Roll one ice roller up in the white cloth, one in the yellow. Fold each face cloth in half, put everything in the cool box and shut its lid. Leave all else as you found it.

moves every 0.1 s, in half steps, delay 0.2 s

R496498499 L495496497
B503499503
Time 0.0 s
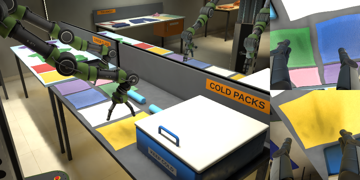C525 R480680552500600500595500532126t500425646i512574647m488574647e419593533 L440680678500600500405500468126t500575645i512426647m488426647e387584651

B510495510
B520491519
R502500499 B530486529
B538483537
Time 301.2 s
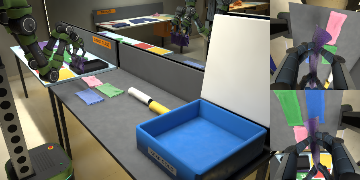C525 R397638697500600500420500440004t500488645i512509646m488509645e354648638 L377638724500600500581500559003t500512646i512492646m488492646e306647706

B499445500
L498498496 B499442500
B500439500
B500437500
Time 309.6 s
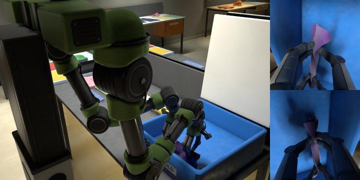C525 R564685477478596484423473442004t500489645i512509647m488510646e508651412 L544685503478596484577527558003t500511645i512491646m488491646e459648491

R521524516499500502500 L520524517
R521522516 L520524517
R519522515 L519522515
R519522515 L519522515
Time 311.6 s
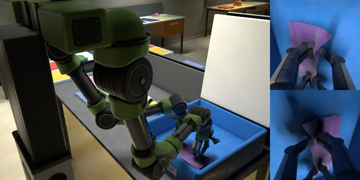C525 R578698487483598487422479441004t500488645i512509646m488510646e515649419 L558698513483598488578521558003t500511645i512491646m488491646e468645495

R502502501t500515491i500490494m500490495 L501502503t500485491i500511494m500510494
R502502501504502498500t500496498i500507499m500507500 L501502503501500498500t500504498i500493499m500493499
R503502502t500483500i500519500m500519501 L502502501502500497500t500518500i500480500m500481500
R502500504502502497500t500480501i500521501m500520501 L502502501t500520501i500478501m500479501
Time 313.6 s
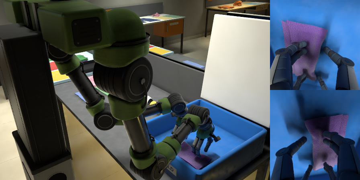C525 R581695489493600496420492441044t500469645i512530647m488530647e513649418 L561695516493600495580509560044t500531645i512470647m488470646e466645494

R500456500 L500454500505500496500
R500466500502500497500 L500466500
hold
L498492499
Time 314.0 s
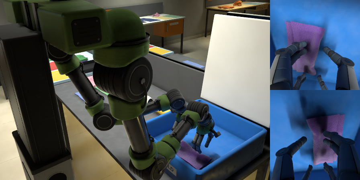C525 R581689489496600498420495440044t500469645i512530647m488530647e513649417 L561688516496600497580505560044t500531645i512470647m488470646e465646494

hold
hold
hold
R497488501501500498500 L498488499
R497476501 L497476501501500498500
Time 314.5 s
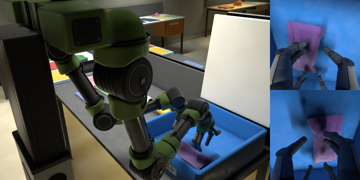C525 R582687489496600498420496440044t500469645i512530647m488530647e513649417 L561687516496600498580505560044t500531645i512470647m488470646e465646494

R496464502 L496464502
R496456502501500498500 L495458504499500497500
R492452505 L492452505499500497500
R491450506 L493450507
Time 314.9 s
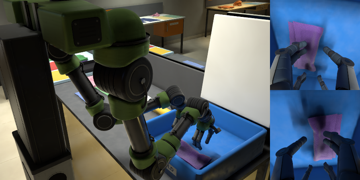C525 R581684490497600498420496440044t500469645i512530647m488530647e513649418 L561683517497600498580504560044t500531645i512470647m488470646e466646494

R489450510499500497500 L489450510501500498500
R490450512 L489450514
R486454517502498497500 L485454516501500498500
R484456521 L484456521502500497500
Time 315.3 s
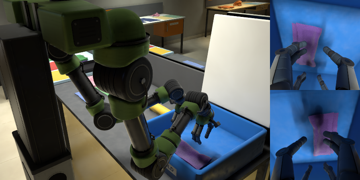C525 R580676491498600499420497440044t500469645i512530647m488530647e514649419 L560676518498600498580503560044t500531645i512470647m488470646e466645494

R479460525 L479460525
R476462530501500498500 L477464528
R474468533 L473468530501500498500
R473472535 L474472533
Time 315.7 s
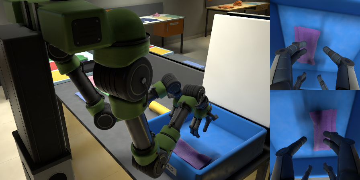C525 R578669494499600500420499440044t500469645i512530647m488530647e515648422 L558669521500600499580501560044t500531645i512470647m488470646e466645495

R475478532501500498500 L475478532
R476482527 L477482528503500499500
R484488518 L484488518
hold
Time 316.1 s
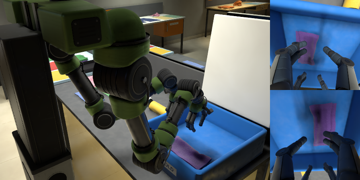C525 R574665500500600500420500440044t500469645i512530647m488530647e516647425 L554665527500600499580500560044t500531645i512470647m488470646e464646496

hold
hold
hold
B500501500
B500504500
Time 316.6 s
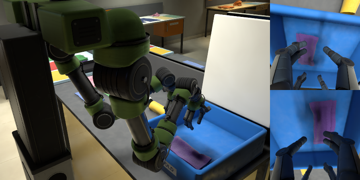C525 R573664502500600500420500440044t500469645i512530647m488530647e515647427 L553664529500600500580500560044t500531645i512470647m488470646e464646497

B500508500
B500512500
B500517500
B500521500
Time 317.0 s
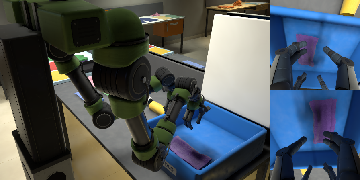C525 R572664503500600500420500440044t500469645i512530647m488530647e515647428 L552664530500600500580500560044t500531645i512470647m488470646e463646498

B500526500
B500529500
B500533500
B500537500
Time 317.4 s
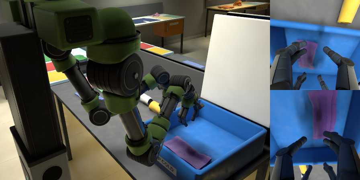C525 R566664510500600500420500440044t500469645i512530647m488530647e510647434 L546664537500600500580500560044t500531645i512470647m488470646e458646505

B499542500
B499545500
B500548500
B500552500
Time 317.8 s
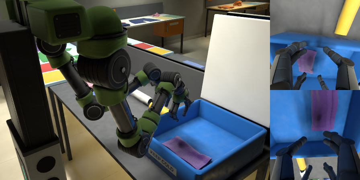C525 R557664523500600500420500440044t500469645i512530647m488530647e501647446 L537664550500600500580500560044t500531645i512470647m488470646e449646517

B500555500
B500558500
B500561500
B500564500
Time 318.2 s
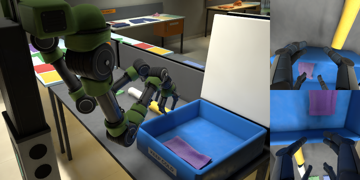C525 R544664540500600500420500440044t500469645i512530647m488530647e488647463 L524664567500600500580500560044t500531645i512470647m488470646e436646533

B500566500
B499568500
B499571500
B500573500
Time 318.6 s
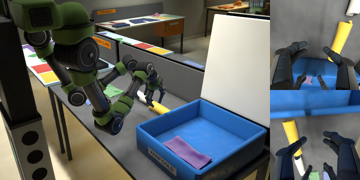C525 R528664561500600500420500440044t500469645i512530647m488530647e472647484 L507664588500600500580500560044t500531645i512470647m488470646e420646554

B500574500
B500575500
B500577500
B500578499
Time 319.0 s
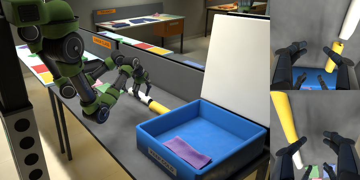C525 R509664585500600500420500440044t500469645i512530647m488530647e454647507 L489664612500600500580500560044t500531645i512470647m488470646e402646578

B499578499
B499578500
B499579500
B500579500
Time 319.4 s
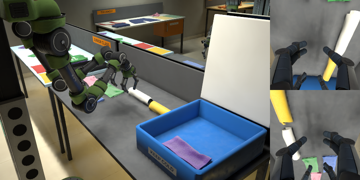C525 R490664611500600500420500440044t500469645i512530647m488530647e435647533 L470664638500600500580500560044t500531645i512470647m488470646e383646603

B500579500
B500578500
B500577500
B500576500
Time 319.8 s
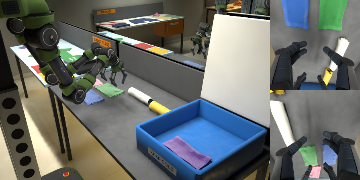C525 R470664637500600500420500440044t500469645i512530647m488530647e415647559 L450664664500600500580500560044t500531645i512470647m488470646e363646629

B499575500
B499574500
B499572500
B500570500
